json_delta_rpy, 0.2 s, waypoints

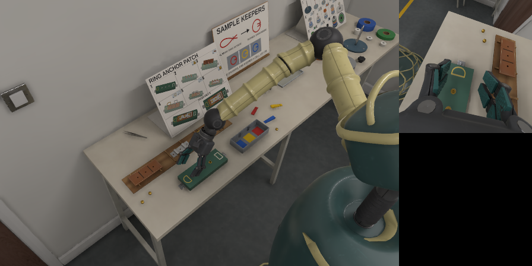R 641 -9 872, 1 60 -80, 100 -2 0, 71. Camera 69 470 1943, 48 -45 -75, -69 -72 0

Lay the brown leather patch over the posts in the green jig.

{"arm": {"position": {"x": 34.0, "y": 32.3, "z": 7.8}, "rotation": {"roll": 0.7, "pitch": 0.0, "yaw": 0.0}}}
